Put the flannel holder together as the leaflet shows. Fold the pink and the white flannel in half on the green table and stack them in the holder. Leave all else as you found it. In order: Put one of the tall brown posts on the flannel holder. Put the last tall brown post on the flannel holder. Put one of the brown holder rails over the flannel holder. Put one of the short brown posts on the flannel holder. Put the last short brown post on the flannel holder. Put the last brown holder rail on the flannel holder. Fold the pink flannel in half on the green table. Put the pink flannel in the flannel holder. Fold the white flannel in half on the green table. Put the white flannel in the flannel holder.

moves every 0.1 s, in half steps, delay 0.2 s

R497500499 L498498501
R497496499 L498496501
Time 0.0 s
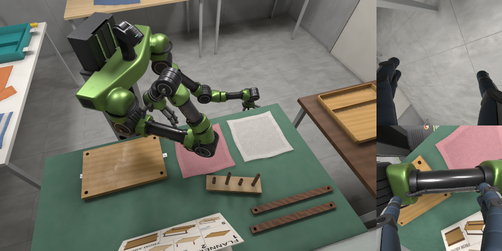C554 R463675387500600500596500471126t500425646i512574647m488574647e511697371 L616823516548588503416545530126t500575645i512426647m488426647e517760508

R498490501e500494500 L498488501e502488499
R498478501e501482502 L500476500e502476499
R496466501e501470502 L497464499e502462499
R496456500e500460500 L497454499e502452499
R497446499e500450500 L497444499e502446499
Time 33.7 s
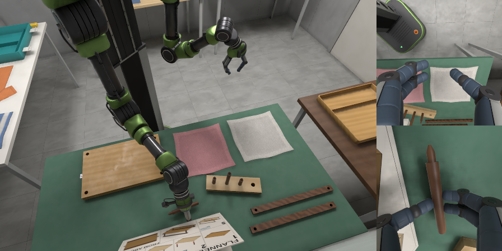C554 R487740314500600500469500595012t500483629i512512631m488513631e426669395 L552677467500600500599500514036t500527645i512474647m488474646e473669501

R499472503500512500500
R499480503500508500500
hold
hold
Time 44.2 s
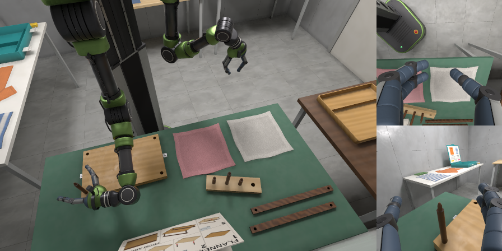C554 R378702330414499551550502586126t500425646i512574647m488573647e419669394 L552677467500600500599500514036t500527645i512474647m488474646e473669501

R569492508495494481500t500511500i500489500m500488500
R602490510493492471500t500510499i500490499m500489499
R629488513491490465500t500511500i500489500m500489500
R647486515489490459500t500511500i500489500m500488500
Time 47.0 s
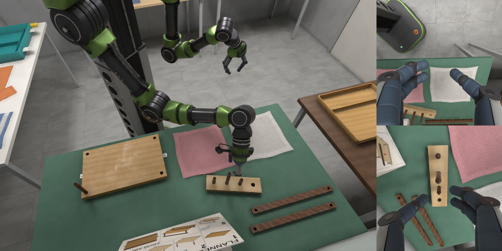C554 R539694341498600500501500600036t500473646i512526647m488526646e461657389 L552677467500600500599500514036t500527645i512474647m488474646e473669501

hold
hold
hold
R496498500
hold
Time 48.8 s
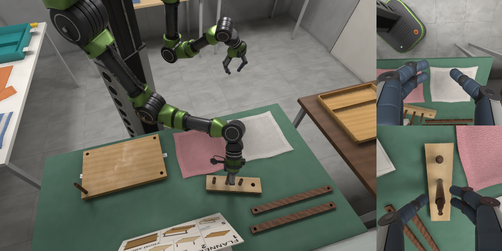C554 R535715340500600500501500600036t500473646i512526647m488526646e456660391 L552677467500600500599500514036t500527645i512474647m488474646e473669501

hold
hold
hold
hold
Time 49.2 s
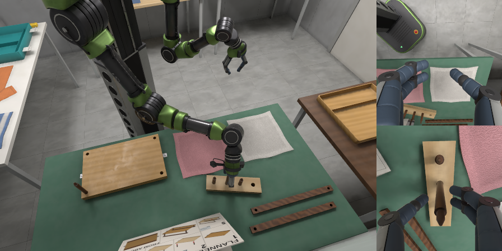C554 R535720340500600500501500600036t500473646i512526647m488526646e456660391 L552677467500600500599500514036t500527645i512474647m488474646e473669501

Rt500506500i500495500m500495500
hold
Ri500495500
Rt500506500i500495500m500495500
Rt500506500i500495500m500495500
Ri500495500m500495500
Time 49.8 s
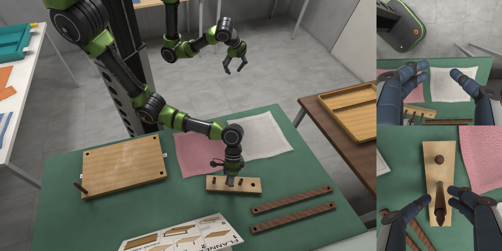C554 R535720340500600500501500600027t500478646i512521647m488522646e456660391 L552677467500600500599500514036t500527645i512474647m488474646e473669501

Rt500506500i500495500m500495500
Rt500506500i500495500m500495500
Rt500506500i500495500m500495500
Rt500506500i500495500m500495500
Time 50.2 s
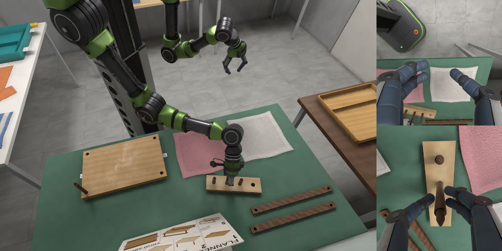C554 R535720340500600500501500600015t500484646i512516647m488517647e456660391 L552677467500600500599500514036t500527645i512474647m488474646e473669501

Rt500501500i500494500m500498500
Rt500503498i500498499m500498499
Rt500506497i500496498m500496498
Rt500510495i500495497m500493497
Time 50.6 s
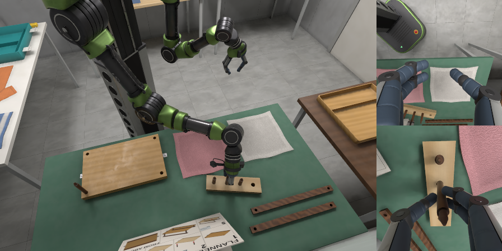C554 R535720340500600500501500600007t500488646i512512647m488514647e456660391 L552677467500600500599500514036t500527645i512474647m488474646e473669501

Ri500494497
hold
Rt500508497
Rm500493497
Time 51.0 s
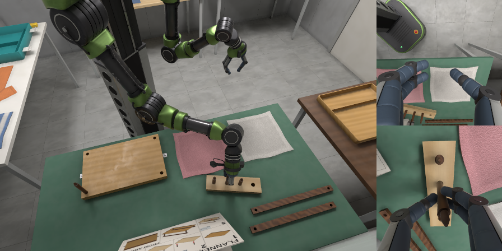C554 R535720340500600500501500600005t500490645i512511646m488513646e456660391 L552677467500600500599500514036t500527645i512474647m488474646e473669501

hold
hold
R498476501
R498454501
R497432508
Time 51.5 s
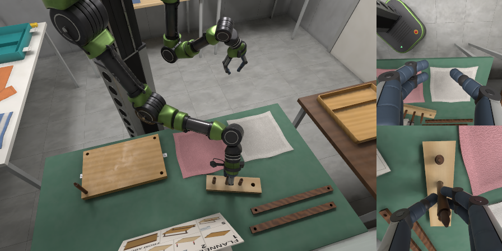C554 R535720340500600500501500600005t500490645i512511646m488513646e456660391 L552677467500600500599500514036t500527645i512474647m488474646e473669501

R489422517500502500500
R474414540502506499500
R453414556502510499500
R418430559503514501500
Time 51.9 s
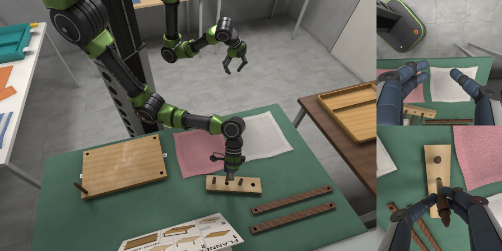C554 R535708342500600500501500600005t500490645i512511646m488513646e455660391 L552677467500600500599500514036t500527645i512474647m488474646e473669501

R385450546503516501500
R359474530504514500500
R347490515504512500500
R344500506504512500500
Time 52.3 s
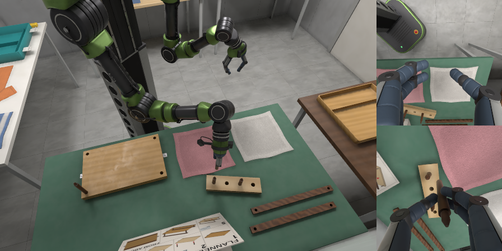C554 R520697351501600501510499600005t500490645i512511646m488513646e446664396 L552677467500600500599500514036t500527645i512474647m488474646e473669501

R342506502503512501500
R344508501503514501500
R344508501503514501500
R351506501503512501500
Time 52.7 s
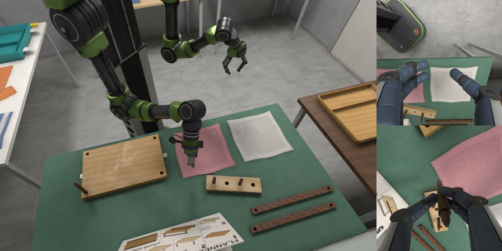C554 R493696352502600503517497599005t500490645i512511646m488513646e425669403 L552677467500600500599500514036t500527645i512474647m488474646e473669501

R360508502503510501500
R386516503501510502500
R415528502
R451538501500504500500
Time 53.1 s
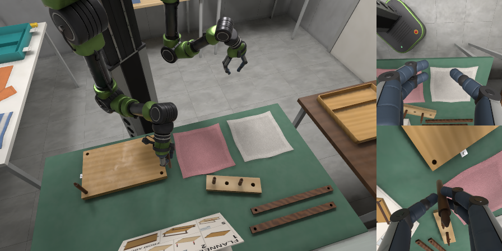C554 R468698353502600505524495597005t500490645i512511646m488513646e407669414 L552677467500600500599500514036t500527645i512474647m488474646e473669501

R475542501
R492532501
hold
hold
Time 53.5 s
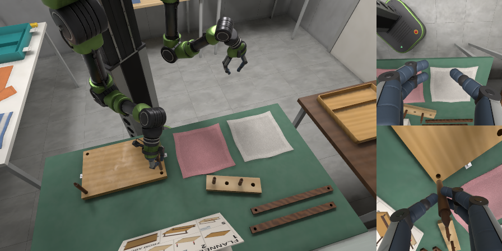C554 R459704353502600505526495596005t500490645i512511646m488513646e399667422 L552677467500600500599500514036t500527645i512474647m488474646e473669501

R498500501
hold
R498502501
R494512502
R493524503499500498500
R490532502
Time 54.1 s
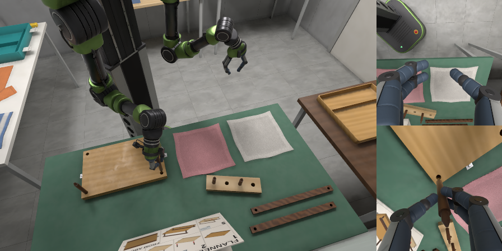C554 R459706353502600505526495596005t500490645i512511646m488513646e399667422 L552677467500600500599500514036t500527645i512474647m488474646e473669501

R492530501
R494526502t500507497m500492497
R497522503
R498520501499500498500
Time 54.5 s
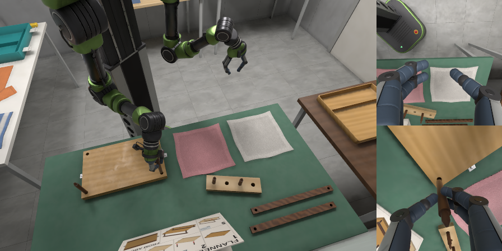C554 R458711353503600505526495596005t500490645i512511646m488513646e397666424 L552677467500600500599500514036t500527645i512474647m488474646e473669501

R498520501
R498522501
R500524500
R498526501
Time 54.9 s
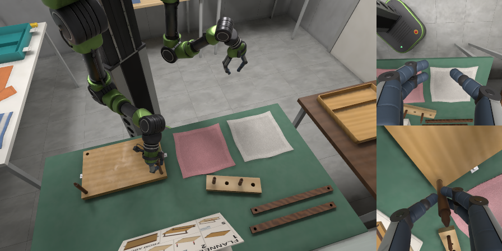C554 R458715353503600505526495596005t500490645i512511646m488513646e397666425 L552677467500600500599500514036t500527645i512474647m488474646e473669501

R498524501
R498518501
hold
hold
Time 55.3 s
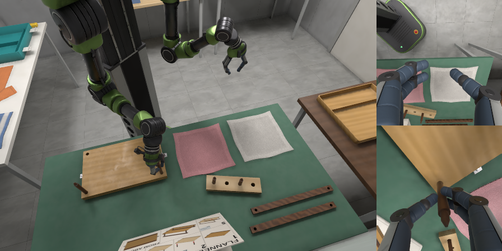C554 R458719353504600505526495596005t500490645i512511646m488513646e396666425 L552677467500600500599500514036t500527645i512474647m488474646e473669501

hold
Rt500503499i500498499m500496499
Rt500499500i500499500m500499500
Rt500498500i500502500m500502500
Rt500497500i500503500m500503500
Rt500497500i500505500m500504500
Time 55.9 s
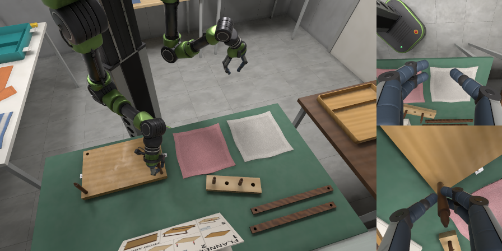C554 R458720353504600504526495596006t500489645i512511646m488513646e396666425 L552677467500600500599500514036t500527645i512474647m488474646e473669501

Rt500491500i500509500m500508500
Rt500486500i500513500m500513500
Rm500509500
Rm500505500
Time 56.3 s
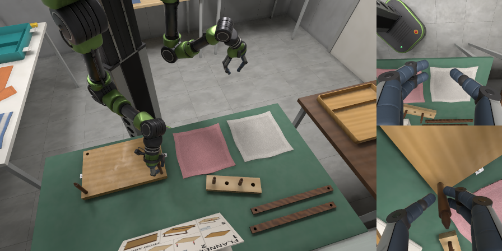C554 R458720353504600504526495596018t500483645i512517646m488519646e396666425 L552677467500600500599500514036t500527645i512474647m488474646e473669501

hold
hold
hold
hold
